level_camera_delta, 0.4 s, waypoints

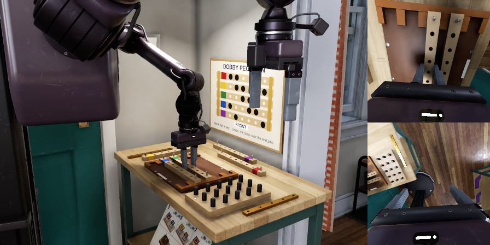R 160 121 607, 0 100 0, 29 0 -96, 110. L 13 406 1060, 0 100 0, -86 0 -51, 23. Base. Camera 1252, 0 24 97, 100 1 0

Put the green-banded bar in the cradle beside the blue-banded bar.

R500500500 L500501500500500500515 B500500500
